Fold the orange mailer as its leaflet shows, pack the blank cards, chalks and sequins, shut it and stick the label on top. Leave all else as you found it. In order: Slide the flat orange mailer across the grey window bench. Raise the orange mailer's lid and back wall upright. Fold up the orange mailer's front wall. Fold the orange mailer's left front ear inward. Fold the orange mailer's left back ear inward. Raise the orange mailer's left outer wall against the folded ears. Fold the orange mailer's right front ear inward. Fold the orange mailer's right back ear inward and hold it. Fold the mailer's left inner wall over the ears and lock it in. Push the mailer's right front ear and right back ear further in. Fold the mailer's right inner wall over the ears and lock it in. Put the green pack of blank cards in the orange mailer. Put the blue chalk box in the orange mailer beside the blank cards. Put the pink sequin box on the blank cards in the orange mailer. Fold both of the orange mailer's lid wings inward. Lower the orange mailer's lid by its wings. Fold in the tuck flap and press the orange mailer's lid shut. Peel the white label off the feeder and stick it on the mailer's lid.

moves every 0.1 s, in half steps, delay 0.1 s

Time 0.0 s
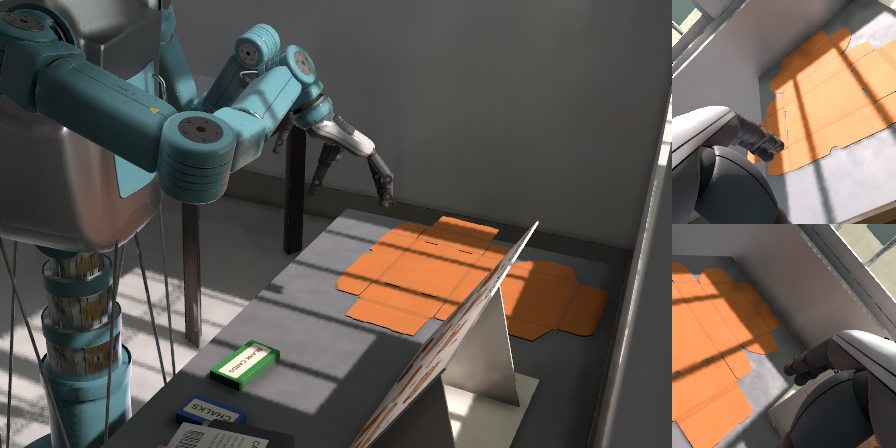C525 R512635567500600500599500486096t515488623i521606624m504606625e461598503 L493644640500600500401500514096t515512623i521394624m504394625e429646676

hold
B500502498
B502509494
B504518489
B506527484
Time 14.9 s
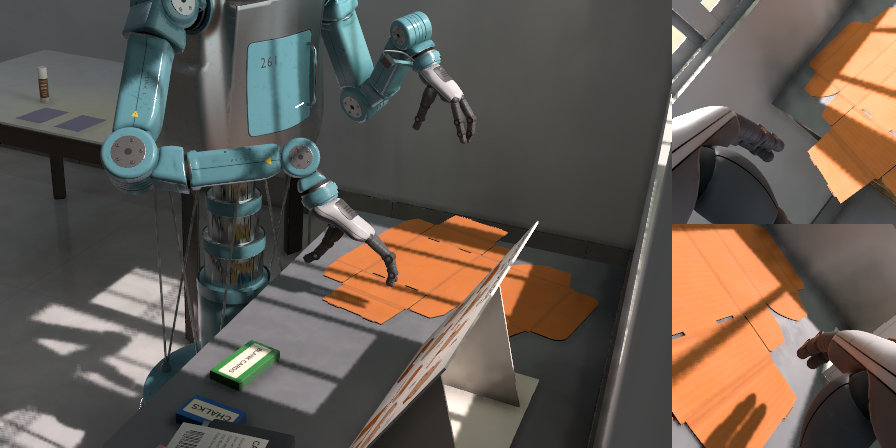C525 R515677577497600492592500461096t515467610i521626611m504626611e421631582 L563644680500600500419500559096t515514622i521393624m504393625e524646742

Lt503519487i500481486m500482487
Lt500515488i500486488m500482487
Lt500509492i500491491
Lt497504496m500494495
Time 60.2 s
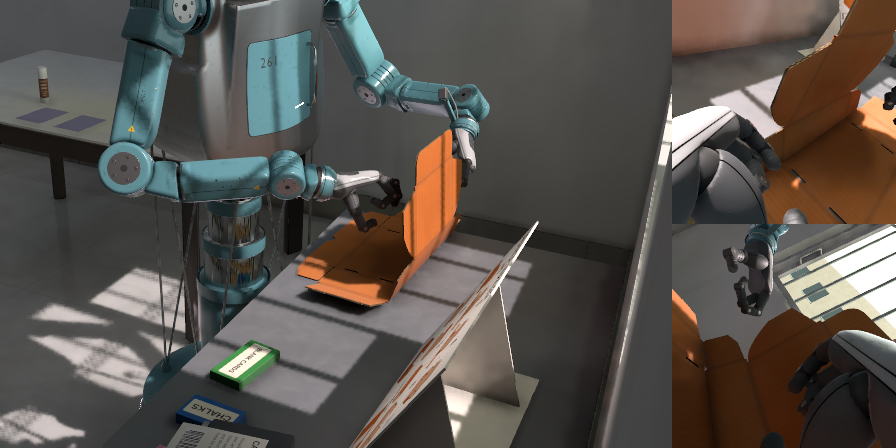C525 R533665616565576496571443541026t516519606i516576607m506543574e414643601 L558667664429563467445481582026t516482606i516425607m506456574e532640754

R503472488534516497500e496510526 L461498495502512478500
R505472489533516499500e498514529 L462500493500510477500
R509468489532516498500e506514529 L461502491499510474500
R521456485520510498500e522512518 L461504488499508474500
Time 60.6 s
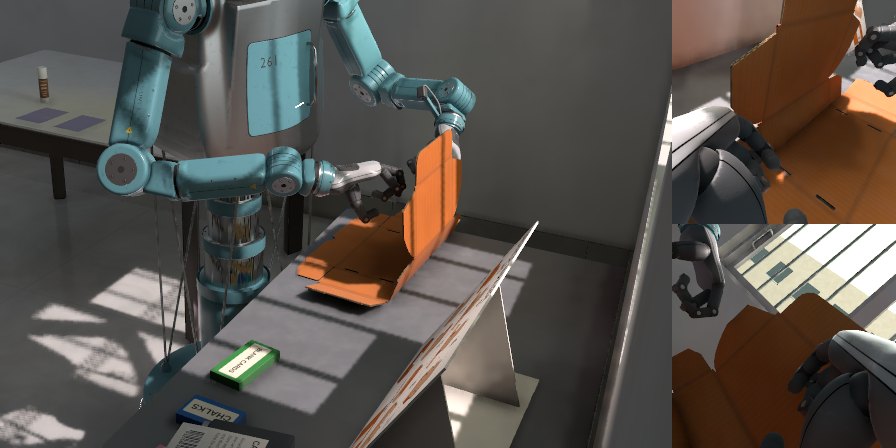C525 R534659614565575508573434517026t516519606i516576607m506543574e414645606 L550667663438574473450489586026t516482606i516425607m507456574e529640757

R531448479507504500500e539506505 L460506485501508475500
R536456480e544502494 L461506483501508475500
R533476485 L461506483499508474500
R527494486 L461506483498508476500
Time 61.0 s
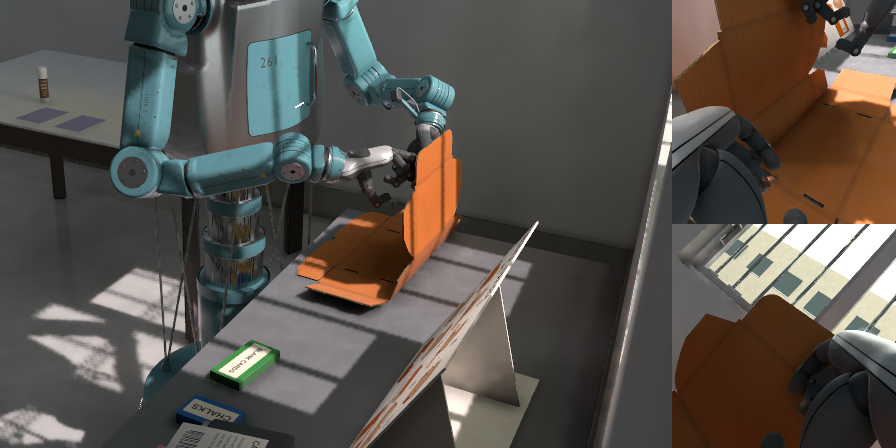C525 R540650610566574510574433511026t516519606i516576607m506543574e422646606 L543669661452585477454498589026t516482606i516425607m507456574e524642758

R526502488 L461506483498508476500
R526506488 L461506483499508474500
R526506488 L461506483501508475500
R524504487 L461508483501508475500
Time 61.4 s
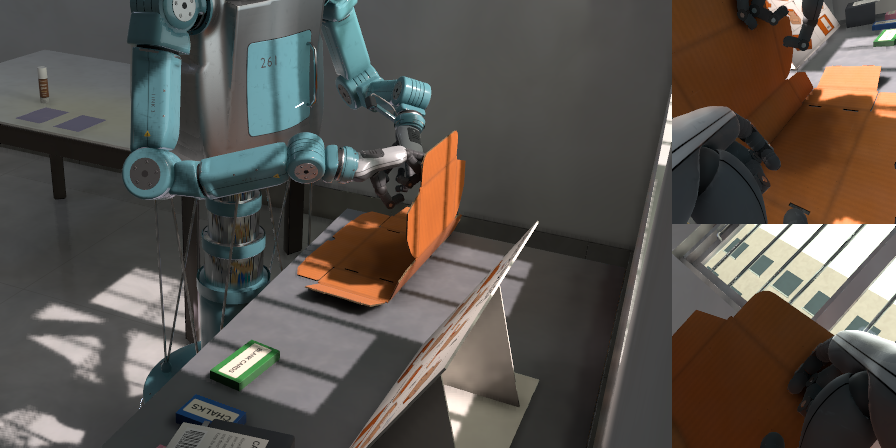C525 R546651608566574510574433511026t516519606i516576607m506543574e427645603 L535670657467592479459507591026t516482606i516425607m507456574e519644757

R524504487 L461508483499506474500
R525504490 L459512480498504476500
R525506490 L455514477496500476500
R524506487 L455518475493496477500
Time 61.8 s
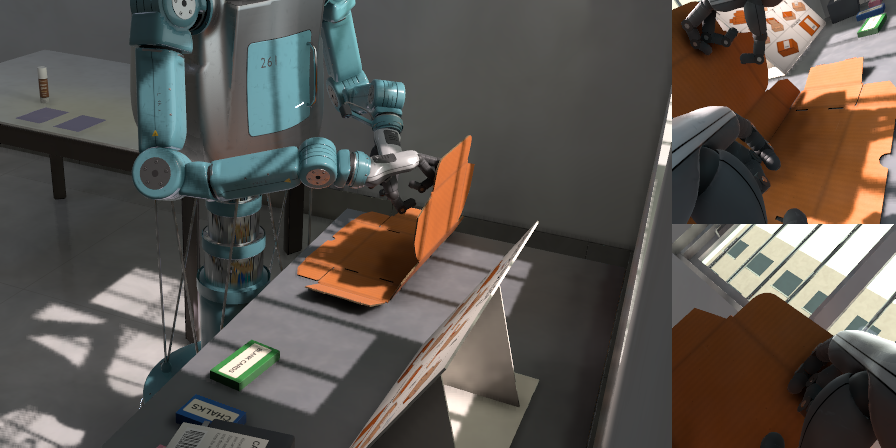C525 R551651605566574510574433511026t516519606i516576607m506543574e432644601 L527672653483596479464514592026t516482606i516425607m507456574e511647755

R524504487 L454520472492492479500
R524504487 L451522468492490479500
R526504488 L453524466490490478500
R524504487 L454528467489488479500e417498487
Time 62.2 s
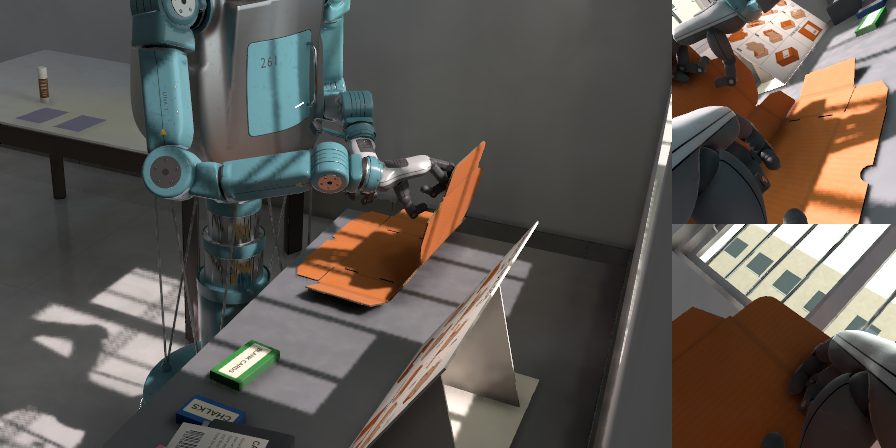C525 R556652602566574510574433511026t516519606i516576607m506543574e437642599 L518677647500596473462525589026t516482606i516425607m507456574e494648752

R525506490 L459530471491488480500e433496487
R526506488 L466532475492492483500e452496490
R523504488 L474532482494494487500e470496491
R514502492 L485522491
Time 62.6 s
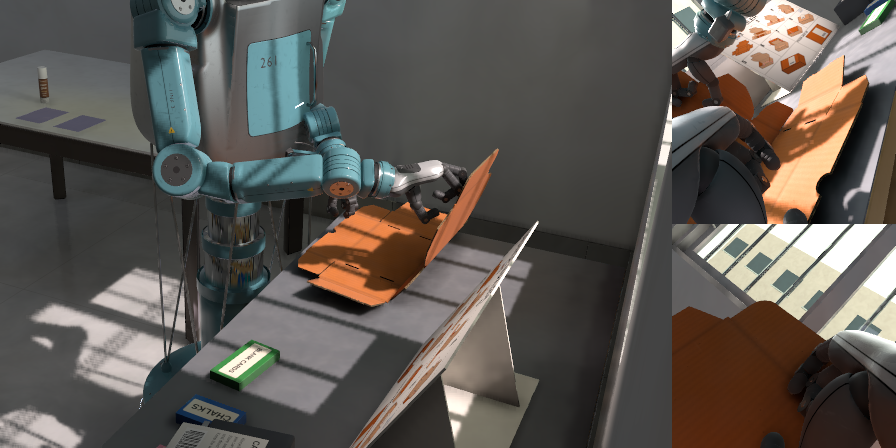C525 R561653600566574510573433511026t516519606i516576607m506543574e442641597 L511683641514593467460536585026t516482606i516425607m507456574e483648749

hold
L500500500498500499500
hold
hold
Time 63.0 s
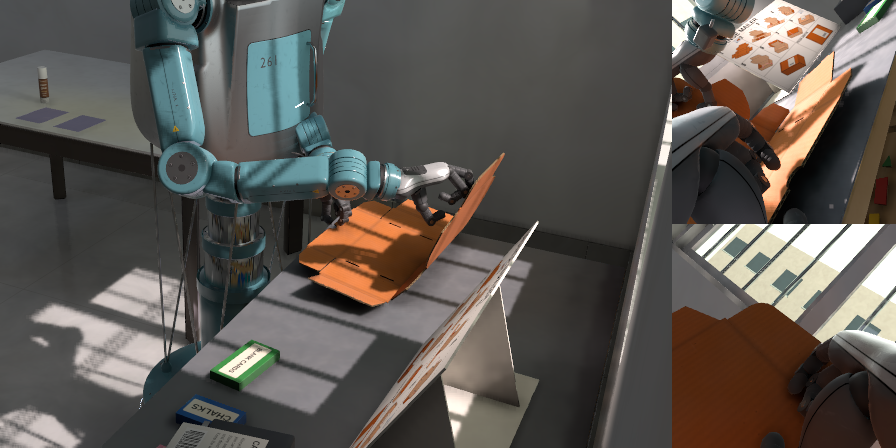C525 R563654599566574510573433511026t516519606i516576607m506543574e443640597 L509685640516593466460538584026t516482606i516425607m507456574e482647749

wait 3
R499500502
L500498500
hold
hold
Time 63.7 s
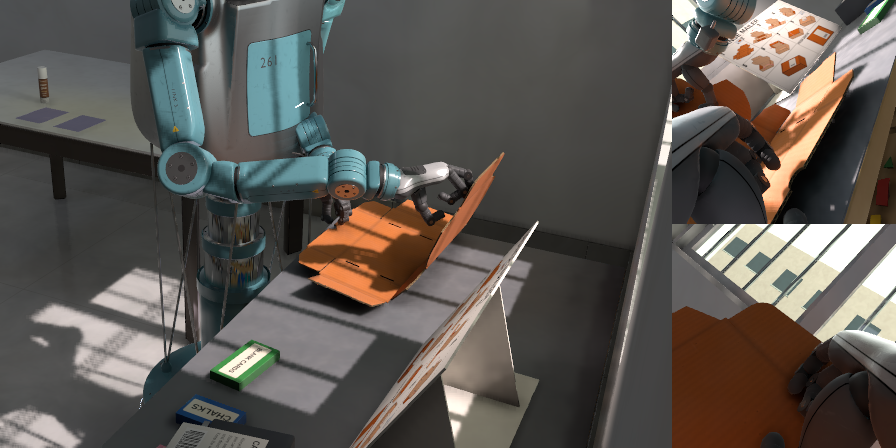C525 R562654599566574510574433511026t516519606i516576607m506543574e442640597 L510684640516593466460538584026t516482606i516425607m507456574e482647749

hold
L500516500
L502530497
L512524491
L524508487
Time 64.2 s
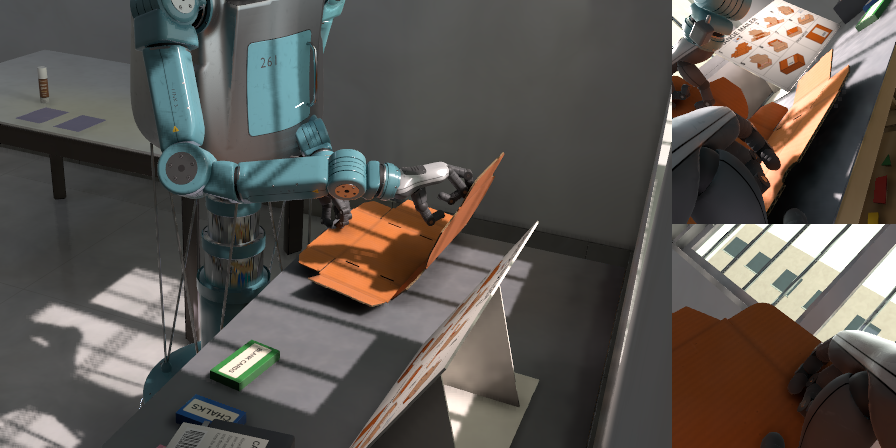C525 R562654599566574510573433511026t516519606i516576607m506543574e442640597 L510688640516593466460538584026t516482606i516425607m507456574e483648748

L532502486
R498500503 L532500486t501500500
R483496508 L520500491
R467492515
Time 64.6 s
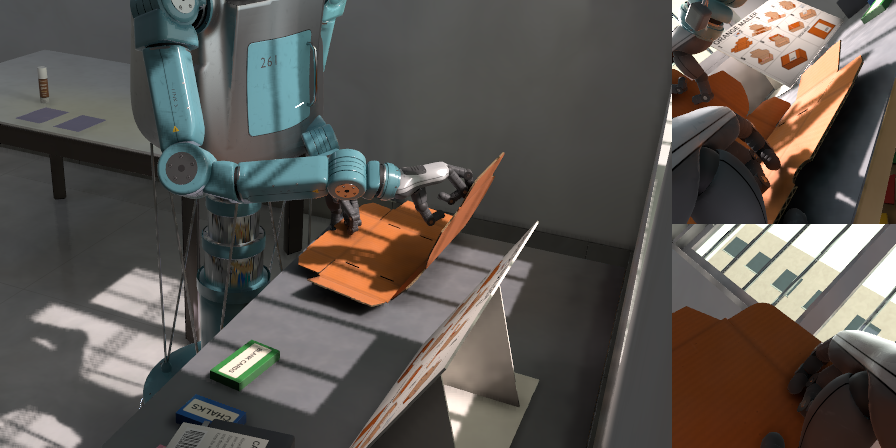C525 R562654600566574510574433511026t516519606i516576607m506543574e441641598 L516688637516593466460538584026t517482606i516425607m507456574e488649745

R461492518
R460492520
R460492520
R460490520
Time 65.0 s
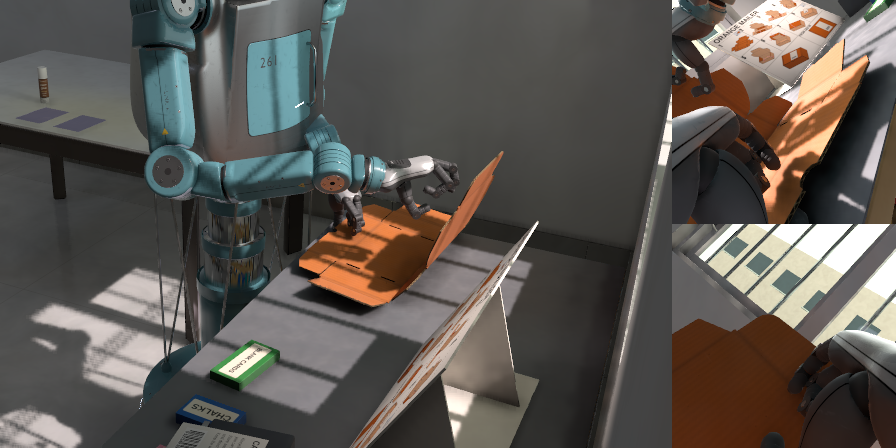C525 R554652604566574510574433511026t516519606i516576607m506543574e433644601 L516688637516593466460538584026t517482606i516425607m507456574e488649745

R460492520
R460492520 Lt500500501
R460492520
R460494520499498502500
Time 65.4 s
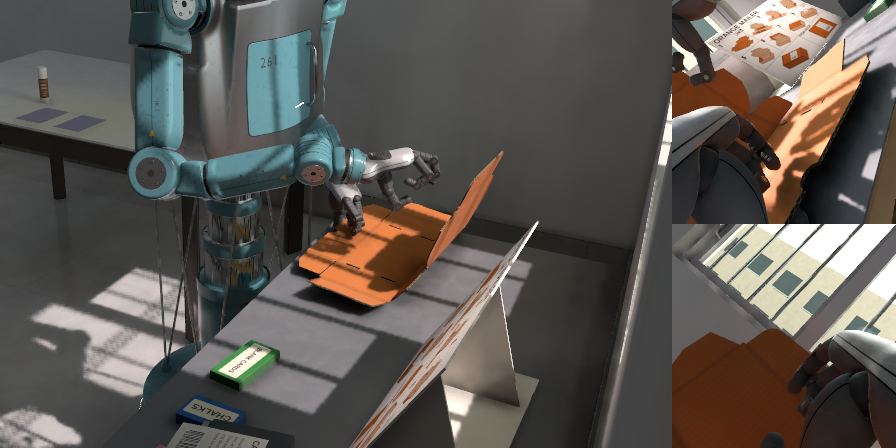C525 R545650608566574510573433511026t516519606i516576607m506543574e425645604 L516688637516593466460538584026t517482607i516425607m507456574e488649745

R466506517493488508500 Lt499500500
R473520514487478513500e487480459
R479526511484472518500
R479528511483472520500
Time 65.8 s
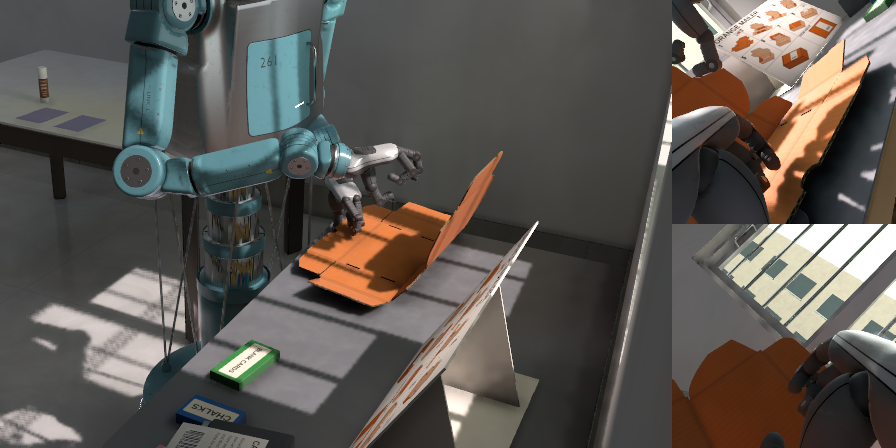C525 R538652612560579511576439523026t516519606i516576607m506543574e422642598 L516688637516593466460538584026t517482607i516425607m507456574e488649745

R482530510482472517500
R486532508482470517500
R492534505483470520500 Lt499499499
R496536502483472520500
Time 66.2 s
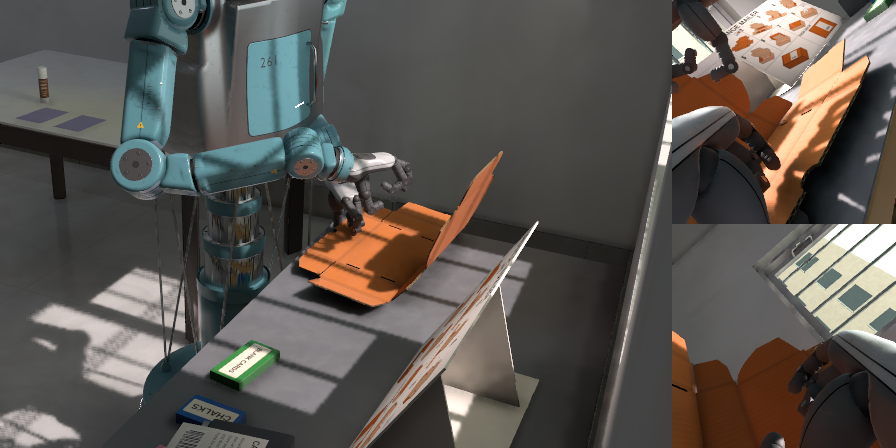C525 R535659613547588512576454546026t516519606i516576607m506543574e426637589 L516688637516593466460538584026t516482607i516425607m507456574e488649745

R502538501482472517500
R504538498482472517500
R505540499483470520500
R504540500483472520500
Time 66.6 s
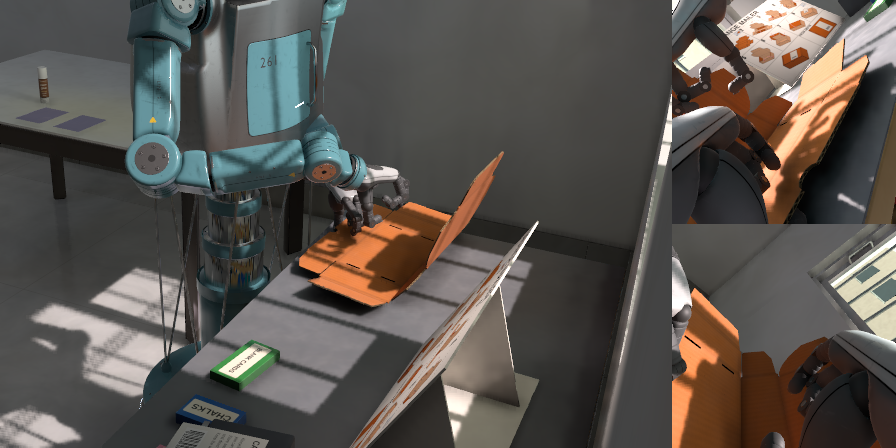C525 R534667613532594508570470565026t516519606i516576607m506543574e435633585 L516688637516593466460538584025t516481606i516425607m507456574e488649745

R505540499481472519500
R505540499482472517500 Lt500501500
R505540499482472517500
R504540500482472517500
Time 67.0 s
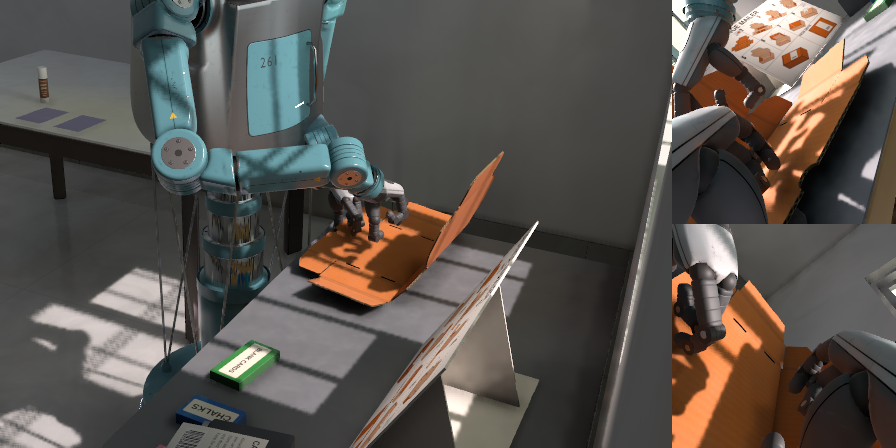C525 R535676613518598501557488581026t516519606i516576607m506543574e445631585 L516688637516593466460538584025t516481606i516425607m507456574e488649745

R503544502486476515500 Lt501500500
R502550501490484513500
R502554501494492506500
R500550500 Lt502500500
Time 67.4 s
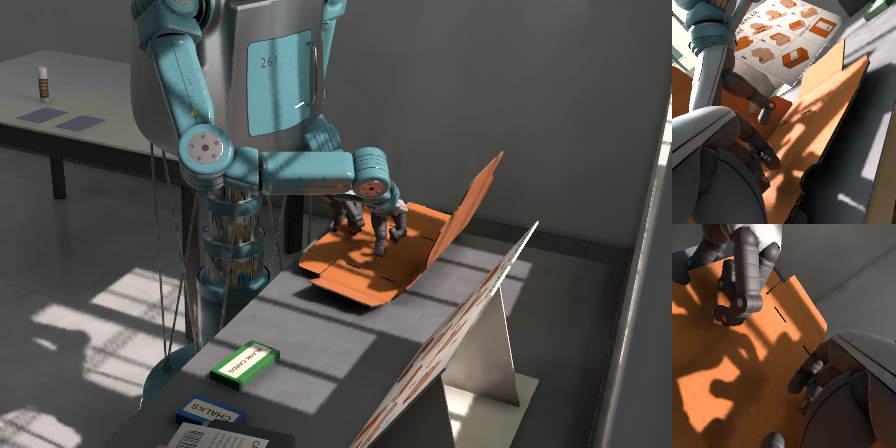C525 R535686613509599495545501589026t516519606i516576607m506543574e453630588 L516688637516593466460538584026t516481606i516425607m507456574e488649745

R500544500
R500538500
R498530496 Lt501500500
Ri499501502
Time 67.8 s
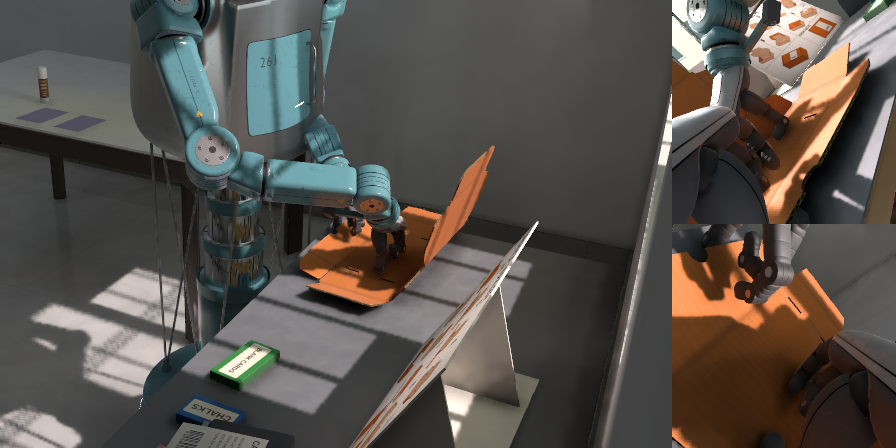C525 R536692613510599494544501590025t516519606i517575606m506543574e454631590 L516689637516593466460538584026t518482607i516425607m507456574e488649745

Ri499501503
R497524498t500499501
Ri499501504
L510490503502496504500
Ri499502504 L524474510505490510500t500499499e522504502
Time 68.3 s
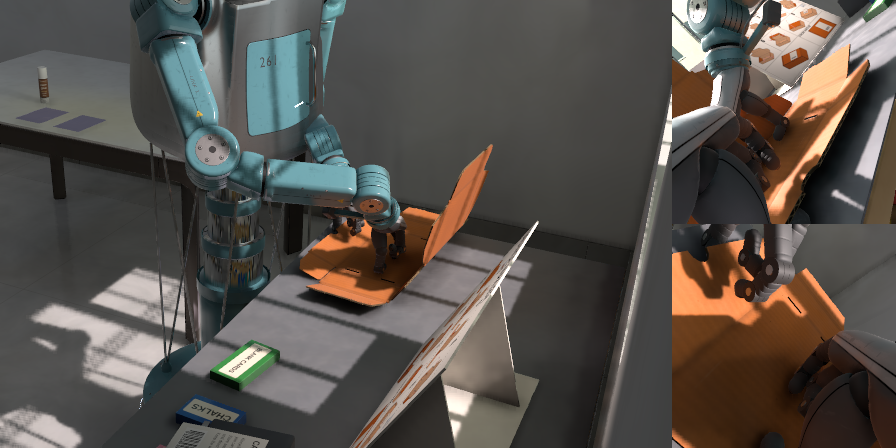C525 R536692613510599494544501590025t516519606i517574606m506543574e454631590 L516688637516593467459537584027t518482607i516425607m507456574e488649745

L541460513510486515500e546506498
R495526497498500503500i499502505 L554456514511480521500e568506492
Rt499499501 L564462513510478522500t498498498e569504483
Ri499503505 L570474512509476527500t497498498e555504479
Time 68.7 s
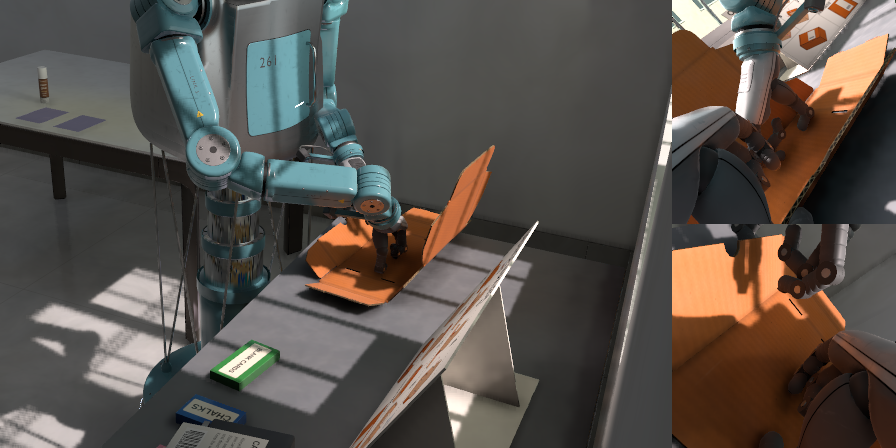C525 R536691613510599495545500589025t517518606i517574606m506543574e454631590 L525681640507596474445526579027t520483607i516425607m507456574e499650744

L575488508507474527500t497498498e551502475
R491526495t498500501i499504505 L577500500505474526500e559500473
Ri499505505 L573512495504474521500e550498472
L565522490501476517500e528498473
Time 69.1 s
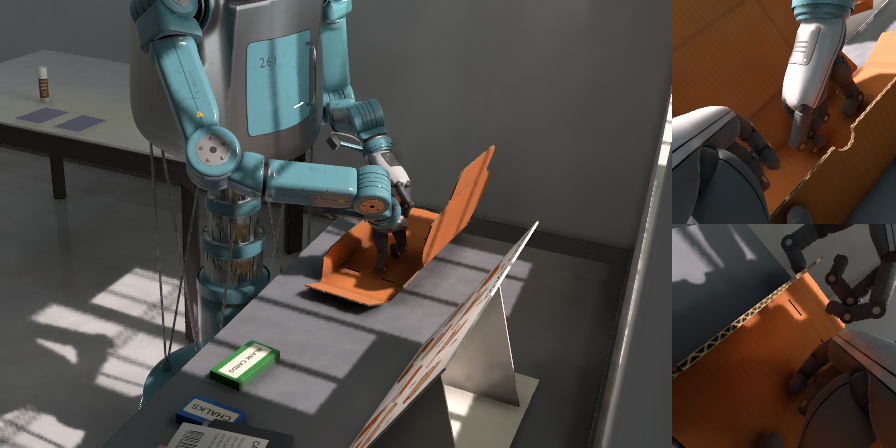C525 R536691613510599495545500589025t516518607i517574607m506543574e454631590 L539680641494597477428512568026t519482606i516425607m507456574e509651739

L547522491502484513500e511500478
Ri499505505 L525514497500492507500t497499499e505500489
Ri499506505
hold
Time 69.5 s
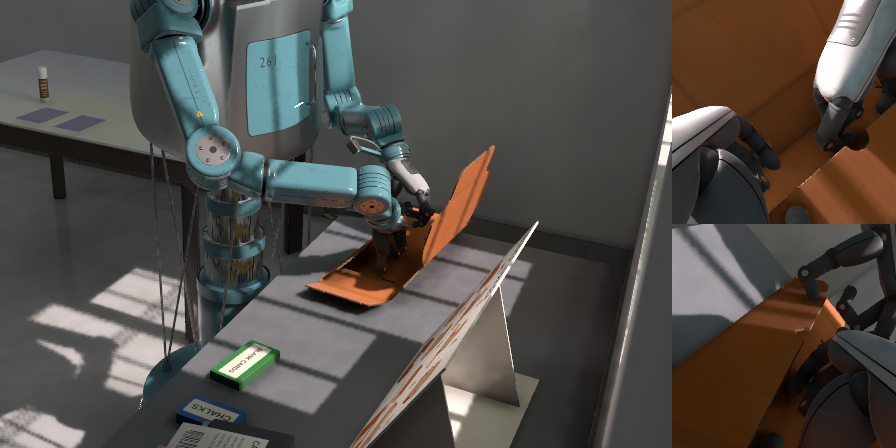C525 R536691613510599495545500589025t516519607i516574607m506543574e454631590 L544682640490597476422507562025t518481606i516425607m507456574e510650736

hold
Rt499499500
Ri498507505
Lt499500499
hold
Ri498507506
hold
Rt500499501i498508506
Rt501499501
Rt501499500 Lt499501500
hold
Ri498509506
Rt501500500
hold
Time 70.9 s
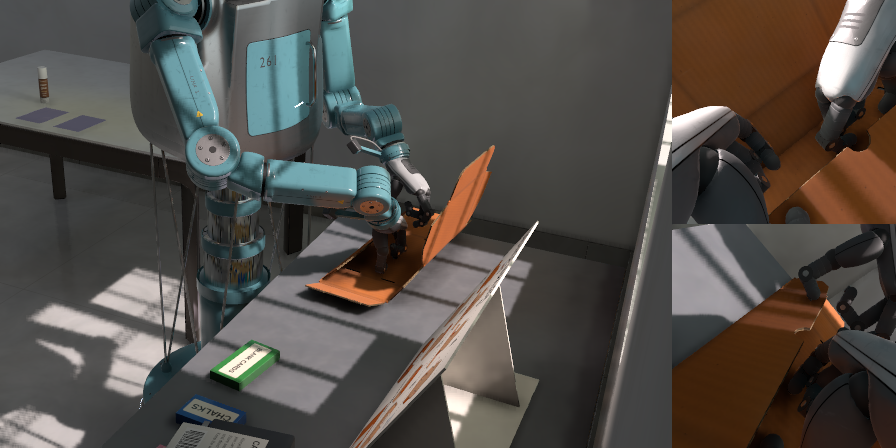C525 R536691613510599496544499590026t517518607i516575607m506543574e454631590 L544682640490597477422507562026t519482606i516425607m507456574e510650736

hold
hold
Lt500500499
Rt500501500i498509505
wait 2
Ri498509506 L490498501500506496500t499500500
L463484508501518487500
L441480509501526479500e475500529
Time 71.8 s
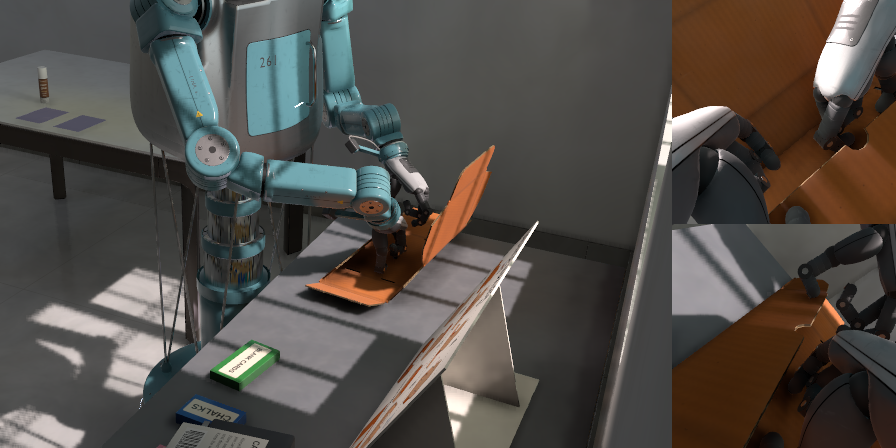C525 R536691613510599496544499590026t517519607i516575607m506543574e454631590 L542681640492597477424509565026t518481606i516425607m507456574e510650736

L432488503498526476500e465502528
L432502496496524476500e466500526
L435512491494524475500t499500500e471498525
Ri498510506 L439504493494522480500e470496522
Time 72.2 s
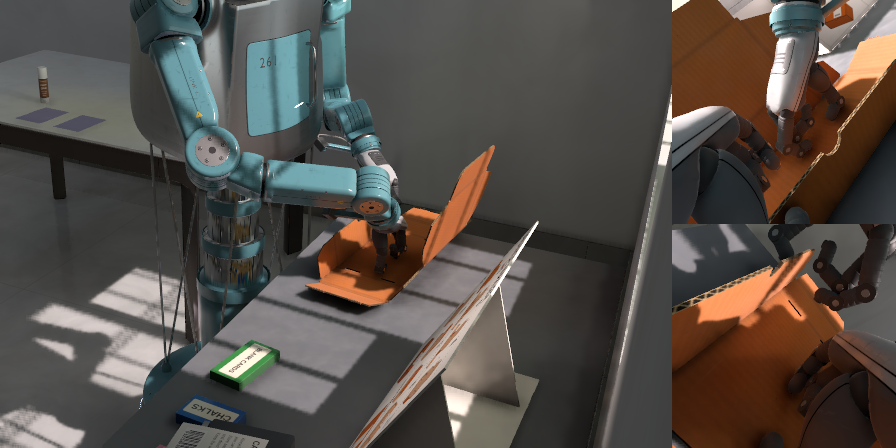C525 R536691613510599496544499590026t517519607i516575607m506543574e454631589 L527680641506597475442524578026t518481606i516425607m507456574e503650744

L441486501495516485500e469496521
L456476506e476498516
L480486506499502497500
hold
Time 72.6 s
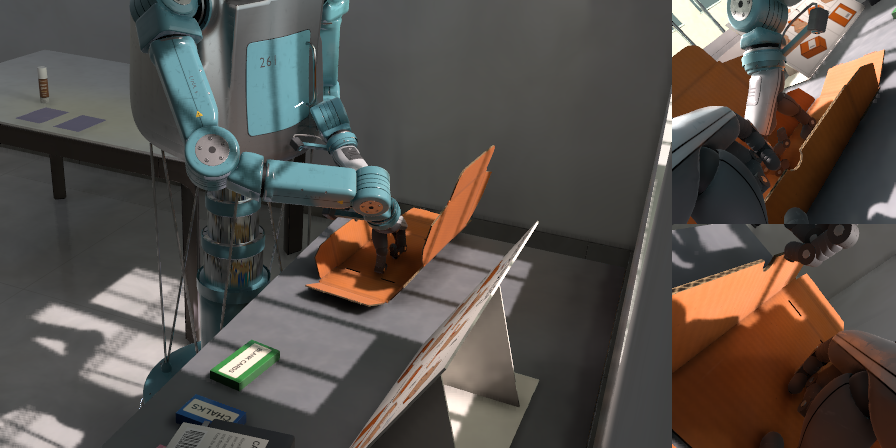C525 R536691613510599496544499590026t517519607i516575607m506543574e454631589 L518676642511595472450530581026t517481606i516425607m507456574e498650747

hold
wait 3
L502502497
hold
L504502498
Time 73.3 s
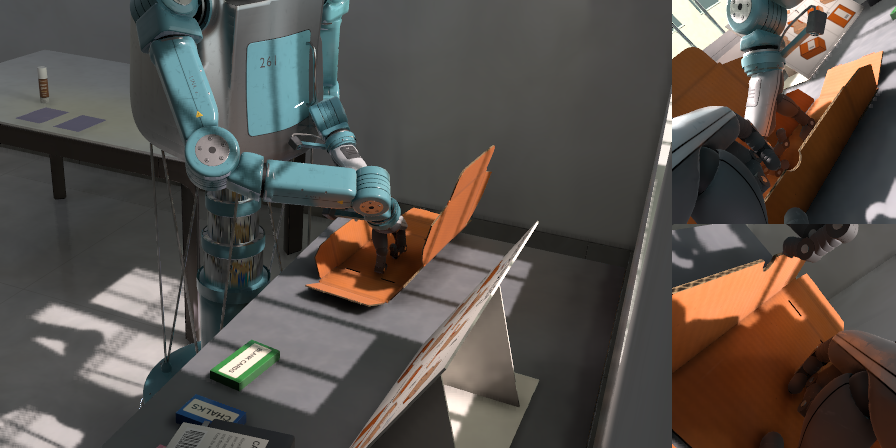C525 R536691613510599496544499590026t517519607i516575607m506543574e454631589 L518677641511595472450530581026t517481606i516425607m507456574e498650747

hold
L503502499
hold
L505500510505508499500
L515494533514518499500
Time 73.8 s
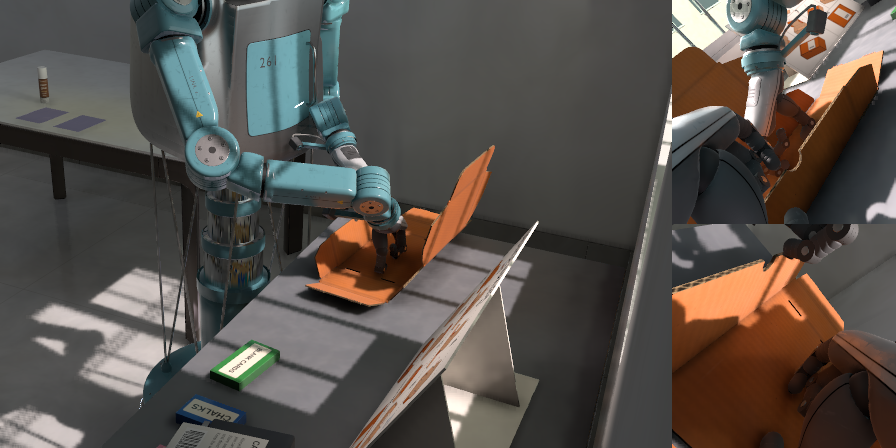C525 R536691613510599496544499590026t517519607i516575607m506543574e454631589 L518677642511595472450529582026t517481606i516425607m507456574e499650747

L523492551523526497500
L524490557524530496500
L522492556525530497500
L522492556524530498500
